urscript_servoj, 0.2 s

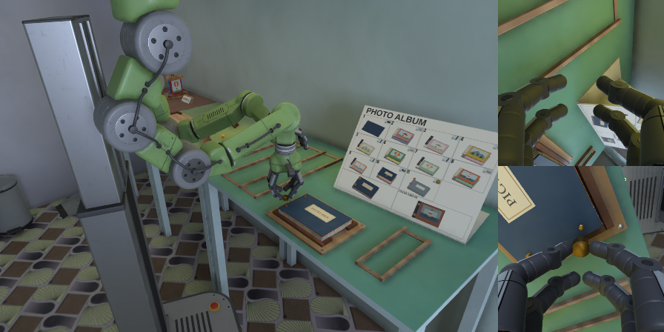R joints -18 -33 62 76 140 127 -18, 395 -74 65, 2 9 -100, -99 14 0, 15, tips 19 -15 146, 18 16 146, -18 9 144, -18 -9 144. L joints -11 -15 13 114 157 82 -17, 524 107 111, 67 -14 -73, 74 -3 68, 30, tips 18 23 146, 18 -23 146, -18 -23 146, -18 23 147. Torso joints 800. Base. Camera 68 -895 611, 23 86 -46, 96 -28 -5
servoj([-0.3125, -0.5779, 1.0774, 1.3224, 2.4369, 2.2210, -0.3197]) # right
rq_move(224) # right
set_thumb([0.019, -0.015, 0.146]) # right
set_index([0.018, 0.016, 0.146]) # right
set_middle([-0.018, 0.009, 0.144]) # right
set_ring([-0.018, -0.009, 0.144]) # right
servoj([-0.2000, -0.2701, 0.2269, 1.9975, 2.7355, 1.4264, -0.2925]) # left
rq_move(193) # left
set_thumb([0.018, 0.023, 0.146]) # left
set_index([0.018, -0.023, 0.146]) # left
set_middle([-0.018, -0.023, 0.146]) # left
set_ring([-0.018, 0.023, 0.147]) # left
set_torso([0.800])
set_base([0.000, 0.000, 0.0000])

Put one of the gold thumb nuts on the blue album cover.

servoj([-0.3047, -0.5848, 1.0779, 1.3272, 2.4381, 2.2190, -0.3264]) # right
rq_move(255) # right
set_thumb([0.019, -0.009, 0.144]) # right
set_index([0.019, 0.008, 0.143]) # right
servoj([-0.1995, -0.2706, 0.2267, 1.9980, 2.7371, 1.4256, -0.2924]) # left
set_index([0.018, -0.023, 0.147]) # left
set_base([0.000, 0.000, 0.0003])
